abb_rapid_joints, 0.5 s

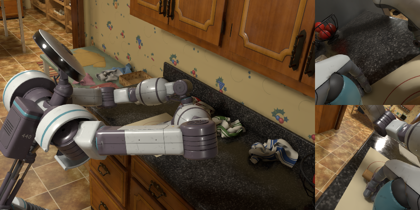R joints -27 123 48 122 126 -39 -48, 571 -149 930, 0 0 -100, 4 100 0, 34, tips 21 30 153, 30 85 155, 6 85 154. L joints 98 14 -58 83 82 -80 -33, 751 -150 930, 0 0 -100, 3 100 0, 34, tips 21 -31 153, 29 -85 154, 6 -85 154. Torso joints 379. Base. Camera -399 -1274 1957, 56 68 -47, 79 -61 6
T_ROB_R: MoveAbsJ [-27.4,123.5,47.8,121.9,125.5,-38.9,-47.9], vmax, fine, tool0;
T_ROB_R: g_MoveTo 34.1;
T_ROB_R: Set_thumb [21.5,30.4,153.0];
T_ROB_R: Set_index [29.7,85.0,154.6];
T_ROB_R: Set_middle [5.9,85.0,154.1];
T_ROB_L: MoveAbsJ [97.7,14.0,-57.7,82.9,82.4,-79.9,-32.6], vmax, fine, tool0;
T_ROB_L: g_MoveTo 33.6;
T_ROB_L: Set_thumb [21.1,-30.9,153.1];
T_ROB_L: Set_index [29.3,-85.1,154.3];
T_ROB_L: Set_middle [6.2,-84.7,154.5];
Set_torso [379.1];
Set_base [0.0,0.0,0.0];

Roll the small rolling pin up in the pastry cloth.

T_ROB_R: MoveAbsJ [-27.6,123.6,47.8,121.8,125.5,-38.8,-48.1], vmax, fine, tool0;
T_ROB_R: g_MoveTo 34.4;
T_ROB_R: Set_thumb [21.7,30.4,153.0];
T_ROB_R: Set_index [29.8,85.7,154.6];
T_ROB_R: Set_middle [5.9,85.8,154.2];
T_ROB_L: MoveAbsJ [97.5,13.9,-57.8,82.8,82.4,-79.9,-32.7], vmax, fine, tool0;
T_ROB_L: g_MoveTo 33.8;
T_ROB_L: Set_thumb [21.4,-30.3,153.3];
T_ROB_L: Set_index [30.0,-85.5,154.5];
T_ROB_L: Set_middle [5.2,-85.7,154.5];
